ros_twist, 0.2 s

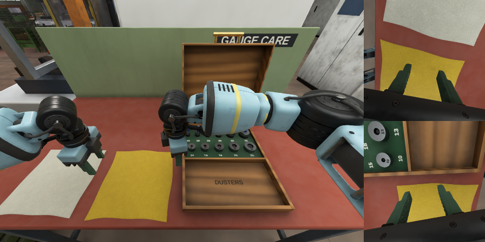R 452 17 112, 1 -1 -100, -98 -18 -1, 52. L 420 289 111, -1 0 -100, 100 0 -1, 51. Base. Head 0 41. Camera 175 0 516, 75 0 -66, 0 -100 0

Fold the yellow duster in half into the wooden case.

right_twist: {linear: {x: -0.094, y: 0.092, z: -0.095}, angular: {x: 0.00, y: 0.03, z: -0.52}}
right_gripper: {position: 0.052}
left_twist: {linear: {x: -0.014, y: -0.005, z: -0.097}, angular: {x: 0.00, y: 0.00, z: 0.00}}
left_gripper: {position: 0.051}
cmd_vel: {linear: {x: 0.000, y: 0.000}, angular: {z: 0.00}}
head: {pan: 0.00, tilt: 0.00}
